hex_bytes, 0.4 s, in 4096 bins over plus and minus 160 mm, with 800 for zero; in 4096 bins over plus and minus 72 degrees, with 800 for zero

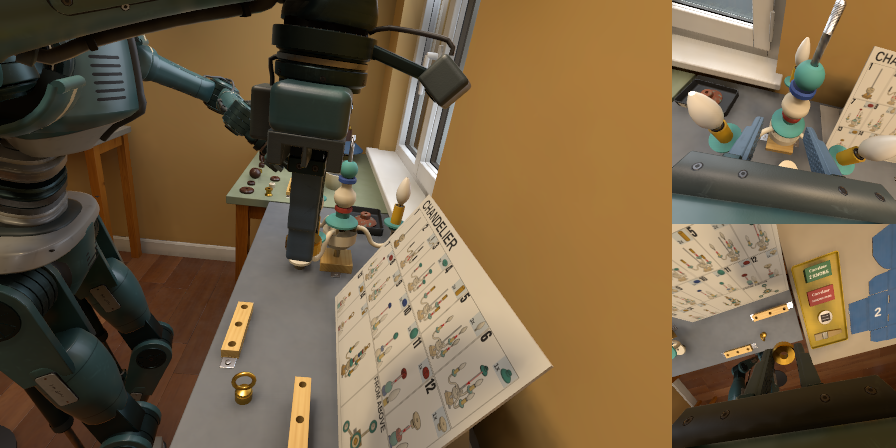R -10 139 270, -1 100 0, -6 0 -100, 29. L -18 265 810, 83 56 2, 2 0 -100, 56. Base. Camera 483, 5 42 91, 99 -12 0

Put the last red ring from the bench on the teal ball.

800800800800800800FFF3D36D79308008008007DF800800800
